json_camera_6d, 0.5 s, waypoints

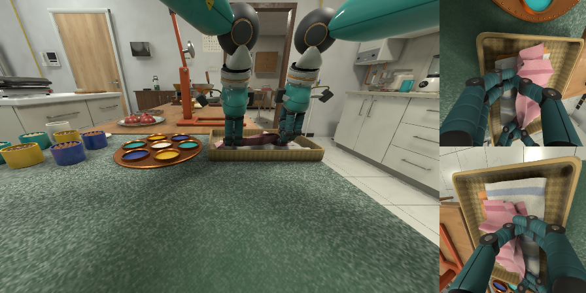R 182 -35 430, 1 75 66, 1 66 -75, 0, tips 0 14 137, 12 8 141, -12 22 145. L 33 -19 405, 1 76 65, 0 -65 76, 0, tips 0 5 141, 12 -5 144, -12 -4 146. Base. Head 0 22. Camera 181, 0 -93 -38
{"right": {"position": [0.182, -0.035, 0.430], "rotation": [1.000, -0.013, -0.003, 0.006, 0.660, -0.752], "gripper": 0.000, "thumb": [0.000, 0.014, 0.137], "index": [0.012, 0.008, 0.141], "middle": [-0.012, 0.022, 0.145]}, "left": {"position": [0.033, -0.019, 0.405], "rotation": [-1.000, 0.006, 0.010, 0.004, -0.652, 0.758], "gripper": 0.000, "thumb": [0.000, 0.005, 0.141], "index": [0.012, -0.005, 0.144], "middle": [-0.012, -0.004, 0.146]}, "base": [0.000, 0.000, 0.000], "head": [-0.002, 0.385]}

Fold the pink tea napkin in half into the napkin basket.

{"right": {"position": [0.183, -0.032, 0.428], "rotation": [1.000, -0.013, -0.003, 0.006, 0.646, -0.763], "gripper": 0.000, "thumb": [0.000, 0.026, 0.126], "index": [0.012, 0.000, 0.137], "middle": [-0.012, 0.001, 0.137]}, "left": {"position": [0.034, -0.016, 0.403], "rotation": [-1.000, 0.006, 0.010, 0.004, -0.646, 0.764], "gripper": 0.000, "thumb": [0.000, -0.018, 0.127], "index": [0.012, 0.012, 0.134], "middle": [-0.012, 0.022, 0.131]}, "base": [0.000, 0.000, 0.000], "head": [0.000, 0.383]}
